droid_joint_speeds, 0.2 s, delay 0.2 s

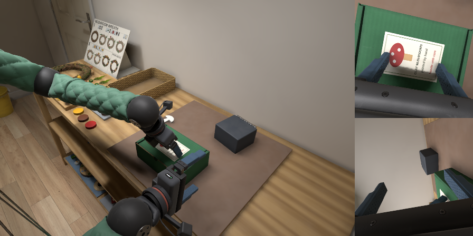R joints -37 17 23 133 21 -19 96, 489 -496 181, 98 -11 -16, -16 2 -99, 110. L joints 48 -2 -83 95 23 -95 78, 588 -324 101, 42 -6 -91, -15 -99 0, 88. Torso joints 863. Base. Camera 152 -694 643, 64 49 -59, 60 -80 0

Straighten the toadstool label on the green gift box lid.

[0.00, 0.00, 0.00, 0.00, 0.00, 0.00, 0.00, 0.00, 0.05, -0.03, 0.07, -0.15, 0.04, 0.07, -0.11, 0.87, 0.001, 0.000, 0.000, 0.00]
